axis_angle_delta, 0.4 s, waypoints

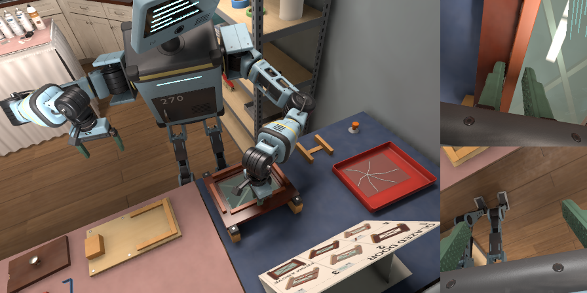R 358 -297 278, 1 0 -100, 0 -100 0, 110. L 556 190 88, 0 0 -100, -97 -22 0, 22. Base. Camera 1036 62 904, -68 4 -73, 18 98 -11

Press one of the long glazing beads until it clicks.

right position: 0.0 0.0 0.0
left position: 0.0 0.1 0.7; rotation: 0.47 -0.08 0.88 0.1
base: 0.0 0.0 0.0
